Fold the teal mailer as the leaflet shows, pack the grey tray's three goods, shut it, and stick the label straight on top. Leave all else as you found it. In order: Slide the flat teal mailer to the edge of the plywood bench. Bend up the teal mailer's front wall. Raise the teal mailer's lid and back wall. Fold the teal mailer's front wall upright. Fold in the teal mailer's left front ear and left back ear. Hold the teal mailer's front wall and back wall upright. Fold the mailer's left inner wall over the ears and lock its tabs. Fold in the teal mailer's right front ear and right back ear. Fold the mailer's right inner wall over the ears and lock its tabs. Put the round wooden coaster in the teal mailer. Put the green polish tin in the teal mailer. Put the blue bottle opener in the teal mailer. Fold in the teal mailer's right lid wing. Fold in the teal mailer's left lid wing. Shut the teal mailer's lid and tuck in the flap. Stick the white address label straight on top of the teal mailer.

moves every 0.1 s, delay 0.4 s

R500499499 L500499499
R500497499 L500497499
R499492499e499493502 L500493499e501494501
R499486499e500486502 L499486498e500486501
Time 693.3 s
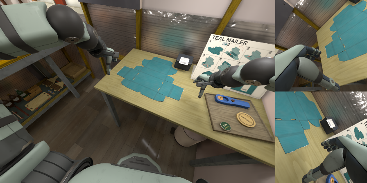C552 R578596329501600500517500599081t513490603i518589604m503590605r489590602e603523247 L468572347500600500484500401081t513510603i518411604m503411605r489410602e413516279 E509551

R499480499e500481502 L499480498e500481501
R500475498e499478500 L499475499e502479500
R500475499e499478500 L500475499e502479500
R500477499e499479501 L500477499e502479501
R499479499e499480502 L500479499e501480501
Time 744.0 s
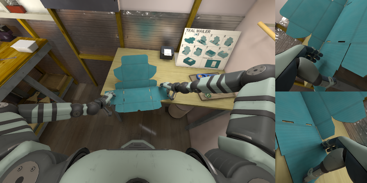C559 R551659348496600505445493583081t513491604i518587605m504587606r489588602e594555293 L453657329507597521469522408063t512498604i518423605m503422605r490422602e383578274 E500558

L499503512500501500500
Rt502504502 L500501516500503500500
L500500516500504500500
Rt503505502 L500499515500504501500
L500499515500504500500
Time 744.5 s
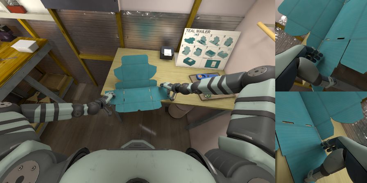C559 R552658348495600508445491583081t511491604i518587605m504587606r489588602e595556293 L452660331507597521468523408063t512499604i518423605m503422605r490422602e384579276 E500558

L501499515500504500500
R502504498500501501500 L502498513500504500500
R503492503498505499500 L505495500501504499500
R501479509496508498500t503503501 L510491486502503498500t500499501
R492475509496502498500t501500500 L520484476503505495500
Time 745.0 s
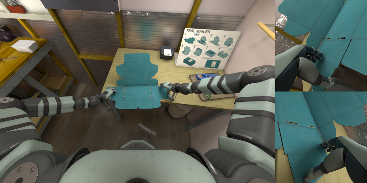C559 R552659348496600507445491583081t512492604i518587605m504587606r489588602e595556293 L452660339509597520462522410064t512499604i518423605m503422605r490422602e386577279 E500558

R483481504497494498500t499497499 L529480472504508492500e495504492
R476490502499487498500t498496499 L529482475504507492500e497507494
R472497501500483499500 L523487481503506494500t500500499
R471500500501482500500 L513492490
R471501500501482500500 L505498496501501499500
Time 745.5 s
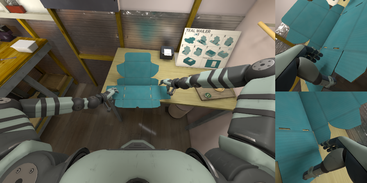C559 R550651351499600501448498586080t514495605i518587605m504587606r489588602e592549293 L459655334516596523455528415063t512499605i518423605m503422605r490422602e385576278 E500558

R471500499500482500500 L501499499t500501500
R471500498500482500500
R471500498500482500500
R471500499500482500500 L500500499
R471500500500482500500
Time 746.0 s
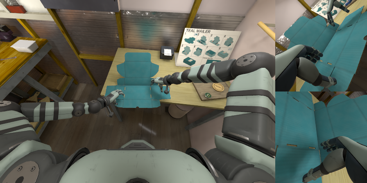C559 R534650352500600501424500565081t512491604i518587605m504587606r489588602e582549298 L467650328525594525452534419063t512498604i518423605m503422605r490422602e384578276 E500558

R471500499500482500500
R474500499500484500500
R478500499501487500500
R487500499501492501500
R497500498
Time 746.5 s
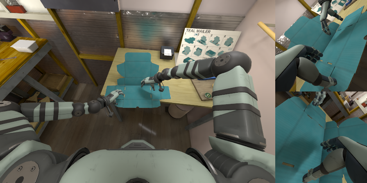C559 R518650352500600500406500535081t512491604i518587605m504587606r489588602e571551303 L467650328525594525452534419064t512499604i518423605m503422605r490422602e384578276 E500558

R502499499500500500500
R502499499
hold
hold
L500500498
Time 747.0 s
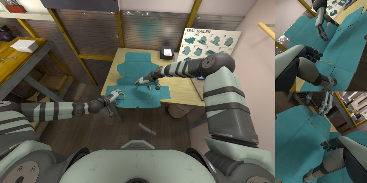C559 R510651352500600501402500519081t512491604i518587605m504587606r489588602e564555305 L467650328525594525452534419064t512499604i518423605m503422605r490422602e384578276 E500558

L499499498
hold
hold
hold
R500509499 L513501491504500498500
R499518500 L524502484509500496500
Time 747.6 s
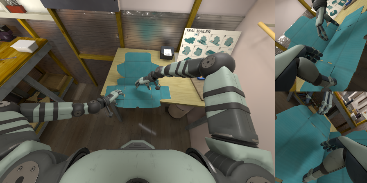C559 R510651352500600501402500519081t512491604i518587605m504587606r489588602e563554305 L467650328525594525452534419064t512499604i518423605m503422605r490422602e384578275 E500558

R499519499 L526503483512498496500
R499515499500501500500 L524505485514496495500
R500513499 L520506487514493495500
R500511499 L515506490514492496500
R502510498 L513508494514492496500e528549490
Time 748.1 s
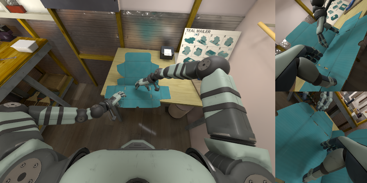C559 R510656352500600501402500519081t512491604i518587605m504587606r489588602e562558306 L473650324528590533453543423064t512499604i518423605m503422605r490422602e386583277 E500558

R502510498m499502500 L512510499514491496500e526547484
Rm499502501 L507511505510493497500e520534485
L503513512506496498500e512519490
Rm498503501 L501513515e507508497
Rt501502501 L500511514500499500500e504502502
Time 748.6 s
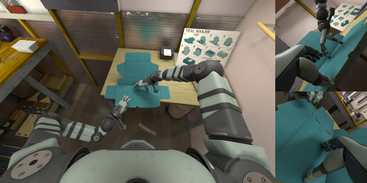C558 R509659354498600502402498520081t512491604i518587605m504586605r489588602e561563308 L482654320530576557466565431064t512499604i518423605m503422605r490422602e399609278 E500558

L500505509
Rm498504502 L500501504
Rm497504502
Rm497505502 Lt500498500
Rm497505501 L500498501
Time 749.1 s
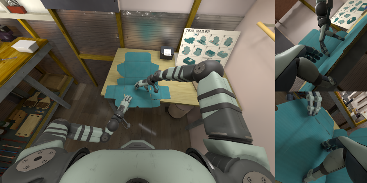C558 R509659354498600502402498520081t513490604i518587605m504586604r489588602e561563308 L484660326528571565472571435064t513500604i518423605m503422605r490422602e406619273 E500558

R501512498498500498500 L499490501499499500500
R501513498 L498481501499497500500t500497501
R502515498499501498500 L497478503499496501500
R502516498t500502501m497506500 L497478507498496501500t499496501e495496499
R503516497498500498500m498507500 L497478511498496500500e494497497
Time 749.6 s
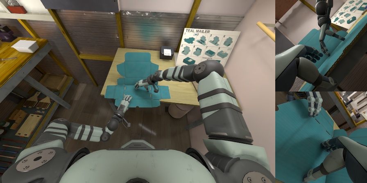C558 R509659354497600502402497520081t513491604i518587605m504586606r489588602e561563308 L484659327527571565472570435065t513500604i518423605m503422605r490422602e405618274 E500558

Rt500503501 L497479514498496500500t499493501e496496501
R503516497 L496481517499496501500
Rm499506500 L496484519500496500500t498493500
Rt499503501m500506500 L497488521502495499500t497492500
Rt499503501 L497491522503495499500t497491500
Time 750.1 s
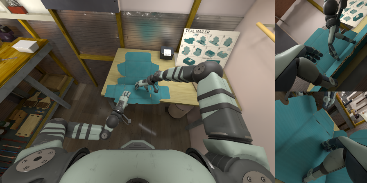C558 R508659355497600503402496520081t513490604i518587605m502587605r489588602e562564308 L482647331522573565477568431067t514502604i518423605m503422605r490422602e404617275 E500558

Rm501506500 L497496524503495500500t496490501
L498500525503495500500t496490501
Rt498503501m502506500 L499505523503495500500
L499508521504496500500t496491500
Rm502505500 L499507514
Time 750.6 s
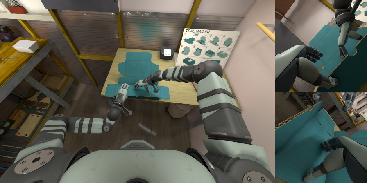C558 R508659355498600503402497520081t513491604i518587605m501588605r489588602e561564308 L481642340517571568483570431066t514502604i518423605m503422605r490422602e405615278 E500558

L499504506501499500500t497493500
Rm502505500
Rm502504500 Lt499497500
Rt497503501m502503501 L499502500499501500500t500498500
Rm502502501 L491499496497505501500t500499500e480490494
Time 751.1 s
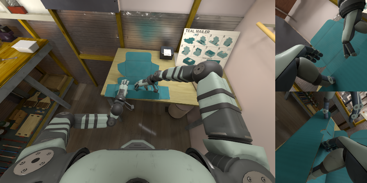C558 R508659355498600503402497521081t514491604i518587605m502589605r489588602e561564308 L480643349513567573488574434060t511495604i518423605m503422605r490422602e411616281 E500558

R503516495498499499500 L483497491494508502500t500501500
R503517495m502501501 L481499491489507503500
R503517495498499498500 L484504494484503504500t500502500
Rt496504501m502500501 L487507496482501504500t500502500
L487509497482501504500t500502500
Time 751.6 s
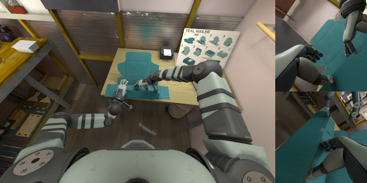C558 R508659355498600503402497521081t514491604i518587605m503590605r489588602e561563308 L477642348515570570485572432059t512494605i518423605m503422605r490422602e407614280 E500558

Rm502499501 L485510498483499504500t500502500
L482510500483498504500
L480511503483497504500
Rt495504501m502498501 L477512506483494504500
Rt495505501 L483510509487489503500
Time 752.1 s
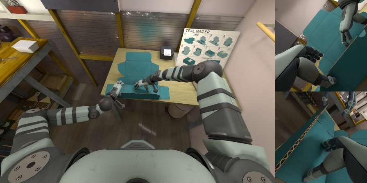C558 R508659355498600503402497521081t514491604i518587605m503590605r489588602e561563308 L469644344512588547478548415063t512498604i518423605m503422605r490422602e392599279 E500558

L491506512491485502500
Rm502498502 L497504515493484501500
Rm502497502 L500503516495484500500
Rt495506501i499500500 L502502514495483500500t500498500
L505503512495483500500t500497500
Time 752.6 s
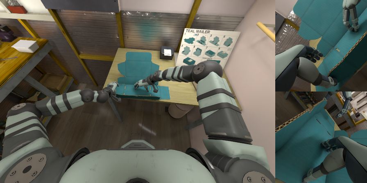C558 R509659355498600503402498521081t513490603i518587605m503589604r489588602e562563308 L459649346503597523489523403065t513500604i518423605m503422605r490422602e391590281 E500558

Rt495507501m502496503 L511503511494487500500
L518504509493491499500e537503521
R504517495 L525503504494495499500t501499501e534493521
Rt495508502m503495503 L529503498496498500500e532487520
L529502490498500500500t502500500e529480518
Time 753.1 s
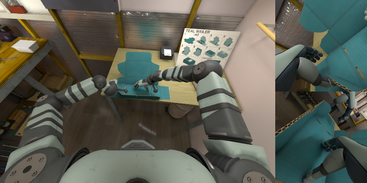C558 R509659355498600503402498521081t513490603i517587605m503589604r489588602e561563308 L460650353498599514519514403064t511499604i518423605m503422605r490422602e405594293 E500558

L526501483t502500500e527468518
Rt494508502m502494502 L519501480e524463516
L511501481t502502500e520468511
L505501488499499500500t502503500e512482506
Rm502493502
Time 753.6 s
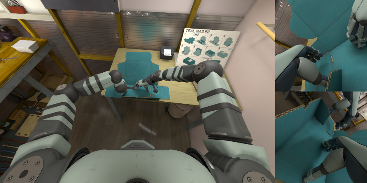C558 R508659355497600503402497521081t513490604i517587605m504589605r489588602e561563308 L474651351498600507524507403062t511497605i518423605m503422605r490422602e422590303 E500558

Rt495508502
Lt501503499
Rt495509502m502493502 Lt500503499
Rm502492502
hold
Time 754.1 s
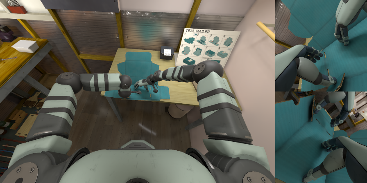C558 R508659355498600503402497521081t513490604i517587605m504589605r489588602e561563308 L478650345498600507525507403063t513498605i518423605m503422605r490422602e431577308 E500558

hold
Rt495510502
Rm502491502 Lt499502500
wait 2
Rt495511502 Lt499501500
Rm502490502
L500501501
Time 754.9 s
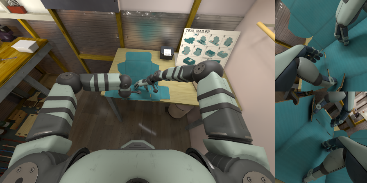C558 R508659355498600503402497521081t513490603i517587605m503589605r489588602e561563308 L478651345498600507525507403064t514499604i518423605m503422605r490422602e431577308 E500558

Lt499500500
Rt495512502 L500501501t499500500
Lt499500500
Rm502489502 Lt499500500
Rt495513502
hold
Rt495514503
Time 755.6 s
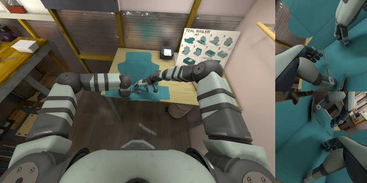C558 R508659355498600503402497521081t513490603i517587605m503589605r489588602e561563308 L478651345498600507525507403064t512500604i518423605m503422605r490422602e431577308 E500558

L495501508e495495500
Rm501488503 L486501521e490485499
L476500527500502500500t500499500e481479497
L468500524499506500500e469483492
Rt496513502m502487502 L466501517497511500500t501500500
L470501510497515499500
Rm502486502 L472501510497517499500
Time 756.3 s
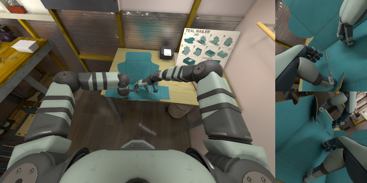C558 R508659355498600503402497521081t512491604i517587605m503589605r489588602e561563308 L475651349498600506525507403064t512499604i518423605m503422605r490422602e429574308 E500558

L471502515497518500500
Rt496515503 L476501525498519500500
L486500536499519500500
L501500531500515500500
Rt496516503 L516501511500509500500
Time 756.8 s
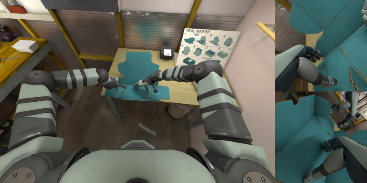C558 R508659355498600503402497521081t512490603i517587605m503588605r489588602e561563308 L458651358499600502504502400064t513499604i518423605m503422605r490422602e410568301 E500558

Rt496516503 L518501490500507500500
Rt496516503 L508500476500509500500
Rt496516503m502486502 L504500470500513500500e481499489
L511501471500516500500e485500489
L521501478500514500500i501501501
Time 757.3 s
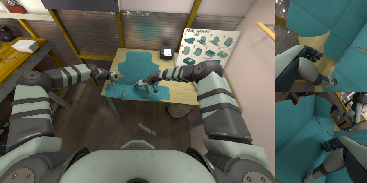C558 R508659355498600503402497521081t512490603i517587605m503588605r489588602e562563308 L454651370500600500475500403064t513499604i518423605m503422605r490422602e409567301 E500558

Rt497516503 L530501489500508500500
Rt497517503 L534501499499499500500
Rm502486503 L533501507499491500500
L528501512500485500500i501499500
L523500513500482500500
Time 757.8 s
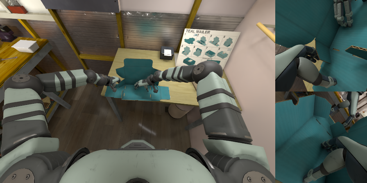C558 R509660355498600503402497521081t512490603i517587605m503588605r489588602e562564308 L461652357500600501454500411064t513499604i517423605m503422605r490422602e404567297 E500558

L518501513500481501500e531507513
Rt498516503m502485502e501513500 L514501512500481501500i501498500
L510501509500486500500i500497499
L505500505500494500500
Rm502484502
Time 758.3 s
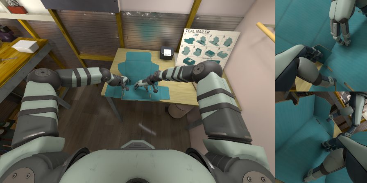C558 R508660355498600503402497521081t512491604i517587605m503589605r489588602e561564308 L477652360500600500474500403063t513499604i518424606m503422605r490422602e421568306 E500558

L499500501500500500500
hold
hold
L494486497500498500500t500498500i500502500m500502500r500502500
L489472491t500495500i500506500m500505500r500506500
